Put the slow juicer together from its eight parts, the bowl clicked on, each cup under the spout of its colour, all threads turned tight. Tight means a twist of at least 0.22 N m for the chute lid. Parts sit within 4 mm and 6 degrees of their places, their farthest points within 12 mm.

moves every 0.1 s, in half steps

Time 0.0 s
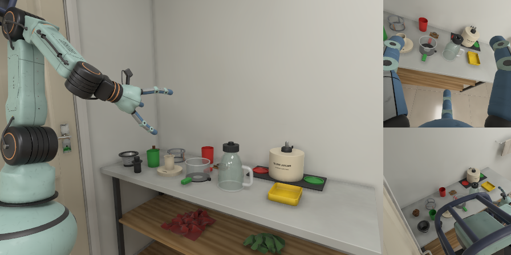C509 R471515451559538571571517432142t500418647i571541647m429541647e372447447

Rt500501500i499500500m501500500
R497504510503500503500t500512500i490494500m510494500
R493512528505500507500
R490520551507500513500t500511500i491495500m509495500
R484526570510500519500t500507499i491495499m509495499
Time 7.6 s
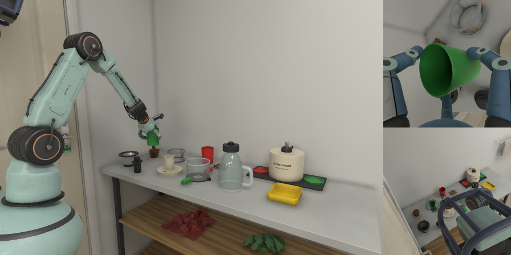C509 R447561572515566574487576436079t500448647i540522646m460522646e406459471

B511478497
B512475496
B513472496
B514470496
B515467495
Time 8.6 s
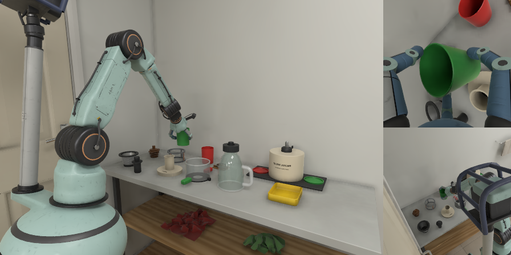C509 R491561568517565574485576436079t500448647i539522646m460522646e445459469

R502500501 B518462495
B518463495
B517464495
B516465495
B516466495
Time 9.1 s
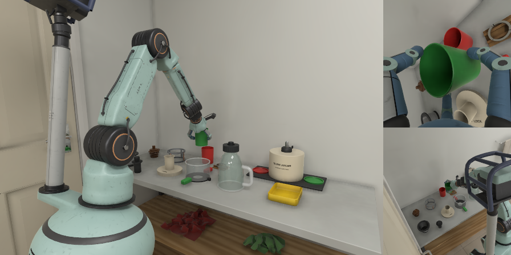C509 R516561565519566573484576436079t500448647i539522646m460522646e468459467

B516468495
B514471496
B513473496
B511476497
B510479497
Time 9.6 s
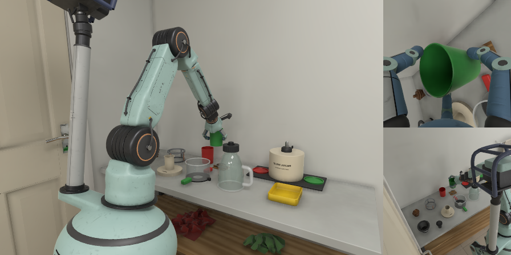C509 R535561562520566573483576437079t500448647i539522646m460522646e487459465

B508482497
B507486498
B505490499
B503494499
hold
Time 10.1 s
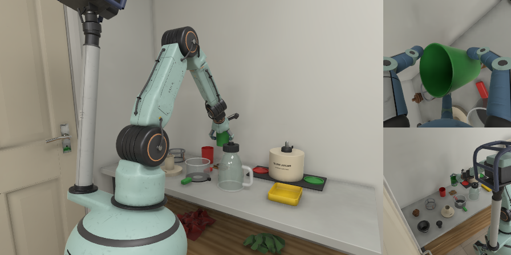C509 R543561561520566573482576437079t500448647i539522646m460522646e495459464

B500499500
hold
B501498500
B502497499
B502496499
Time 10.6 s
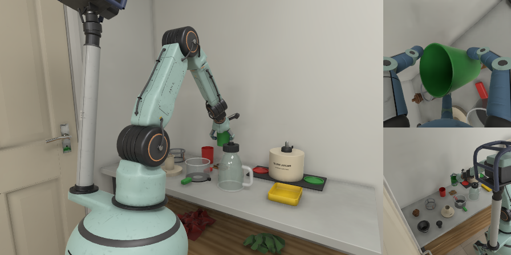C509 R544561561520566573482576437079t500448647i539522646m460522646e495459464

B502495499
B503494500
B503494500
Ri487497498m513496498 B503494499
B503493498
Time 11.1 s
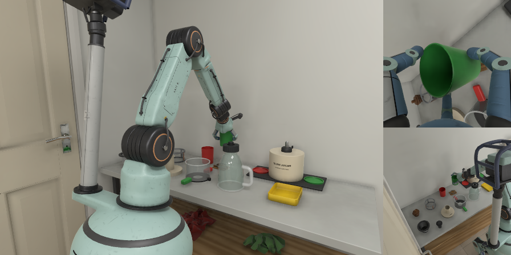C509 R547561561520566573482576437079t500449647i539522646m460522646e499459463

B504492499
B504492499
B504492499
B504491499
B504491499
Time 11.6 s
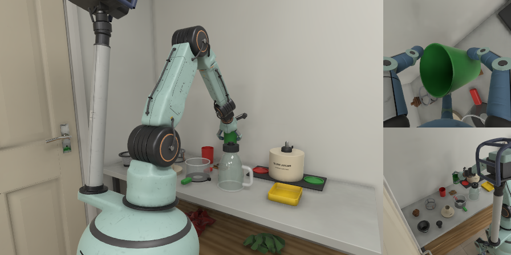C509 R553561560521566573482576437079t500449647i539523646m460522646e504459462

Rm513497498 B504491498
B505490498
B505490499
Rm513496498 B505491499
B504491499
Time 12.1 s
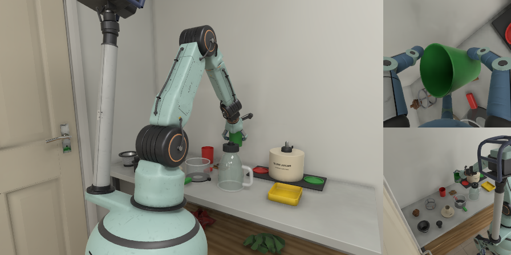C509 R560561559521566573482576437079t500449647i539523646m461523646e510459462

B504491499
B504491498
B504491498
B504491499
B504492499
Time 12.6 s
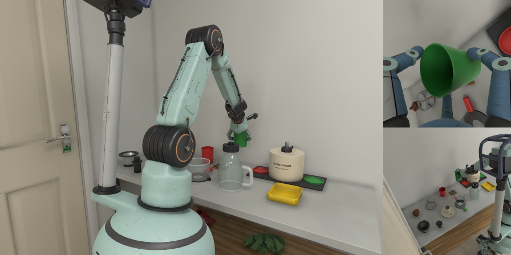C509 R566561557522566572481576437079t500449647i539523646m461523646e516459461

B504493499
B504493499
B503493499
B503494499
B502495499
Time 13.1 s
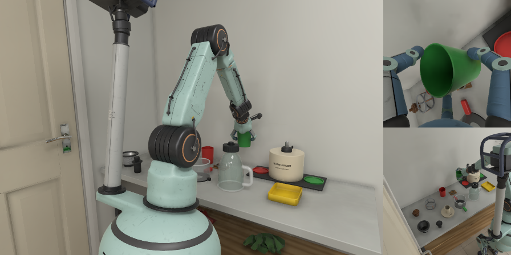C509 R570561557522566572481576437079t500449647i539523646m461523646e520459460

B502496500
B502497500
B501497500
hold
B501499500
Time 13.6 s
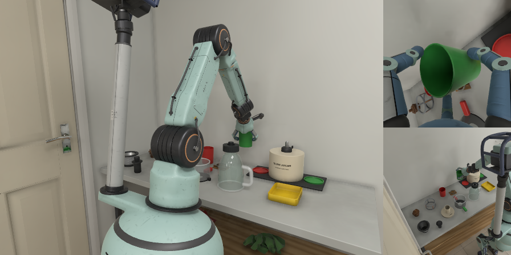C509 R572561556522566572481576437079t500449647i539523646m461523646e522459460

hold
hold
hold
hold
hold
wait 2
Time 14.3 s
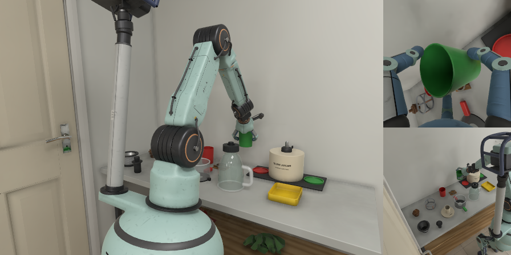C509 R572561556522566572481576437079t500449647i539523646m461523646e522459460

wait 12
R500496500
R502482501e500484500
R502464501e502464501
R503450503e502450501
R502450504500500500500e502448501
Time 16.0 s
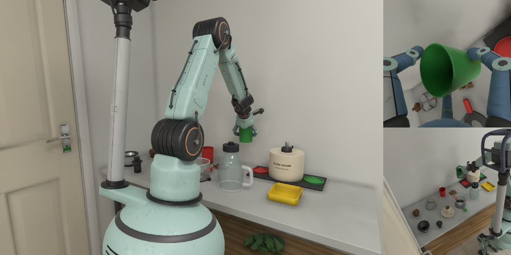C509 R572554557522565572481576437079t500449647i539523646m461523646e522453460

R502452501e502450504
R498462499e505452507
R497482497e510460513
R497500497
R500506497
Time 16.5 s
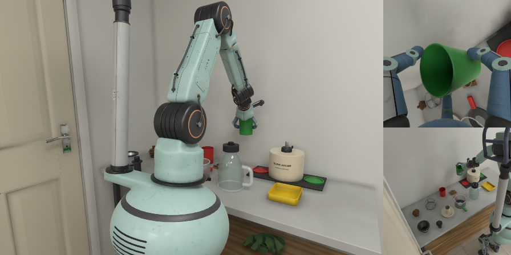C509 R572545557522565573481576438079t500449647i539523646m461523646e523442462

hold
R497492497500500500500
hold
R505502497
R515506479500498500500
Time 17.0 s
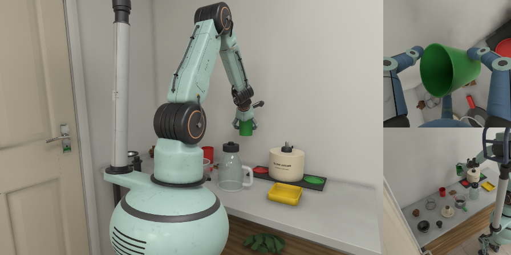C509 R572547556522566572481575437079t500449647i539523646m461523646e524442462

R525508456500496500500
R540510438501494498500
R552510424501492498500
R558506416500492500500
R562502411500492500500
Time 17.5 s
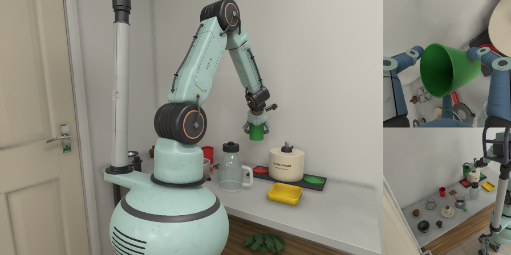C509 R584549539518565574485576437079t500449647i539523646m461523646e529442456

R563500412500492500500
R567500418500492500500
R571500419501492498500
R572502422501492498500
R574504421500490500500
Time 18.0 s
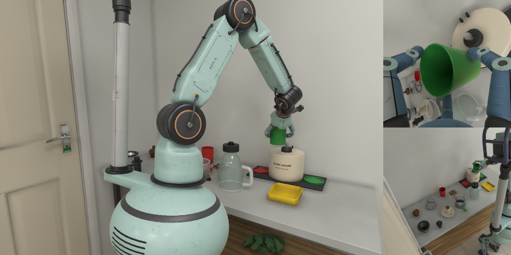C509 R602549515512564576491577437079t500449647i539523646m461523646e540444447

R575512424500492500500
R575522430500492500500
R577534437501492498500
R575546442501492498500t500504499
R573560448501492498500i487497498
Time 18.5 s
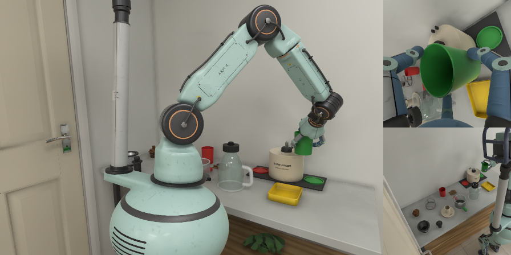C509 R623557496505563577496577437079t500449647i539523646m461523646e558455440

R567572459500492500500
R559578468500492500500t500504500
R552580478501494498500
R541574484500494497500
R528556491
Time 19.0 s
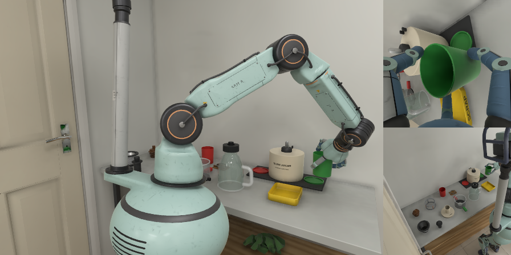C509 R638577488499563578502578437079t500449646i539523646m461523646e576476437

R518536494501498498500
R507516498
R501504498m513497498
hold
hold
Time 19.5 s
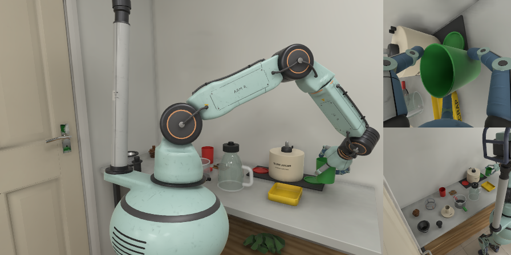C509 R640582487499563578503578438079t500449646i539523646m461523646e579481436

R499502517
R499506536m513496498
R498508550497500500500
R499508556
R498508560
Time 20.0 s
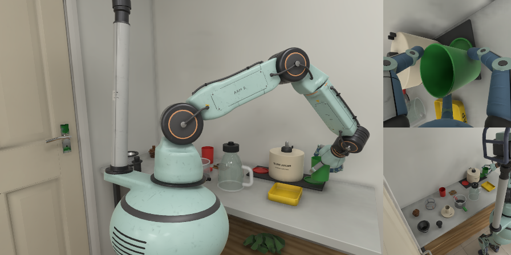C509 R640584499498564577503577436079t500449646i539523646m461523646e579483442

R498510560
R500512551499500502500
R500514541
R500520523
R498524509
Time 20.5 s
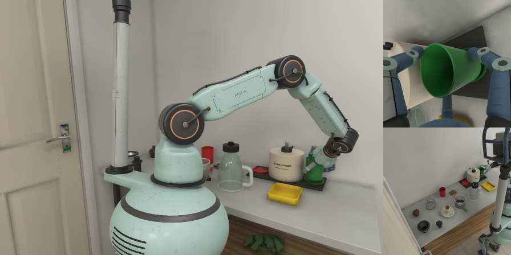C509 R639589509498564577502577436079t500449646i539523646m461523646e579488448

R500522500
R501518498
hold
R500502500t500503500i490497499m510497499
Rt500501500i497499500m503499500
Rt500499500i501501500m499501500
Rt500497500i503502500m497502500
Rt500495500i504503500m496503500
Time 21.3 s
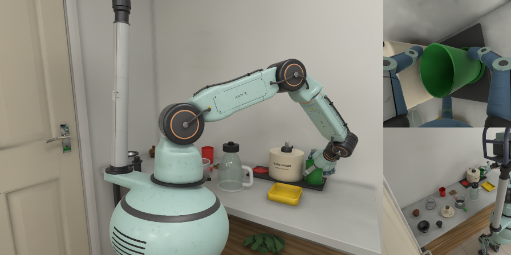C509 R639592509498564577502577436082t500447646i541524647m459523646e580490449

R500498500t500491500i510506500m490507500
Rt500496500i508505500m492505500
Rt500499500i506503500
hold
R501494496
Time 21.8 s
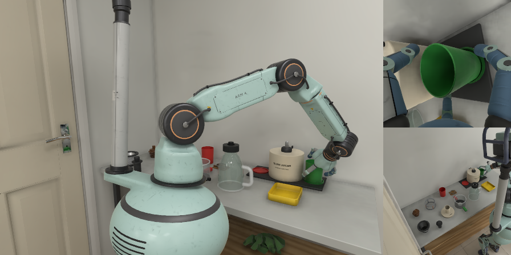C509 R639592509498564577502577436099t500442647i550529647m450529647e580490449

R501482486
R502468476
R501460467
R502452463
R501444454
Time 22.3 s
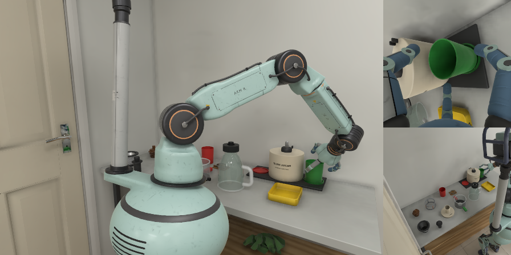C509 R640582502498564577502577436099t500442647i550529647m450529647e578483444

R496442451
R488448449
R481462456
R481474466
R486486479
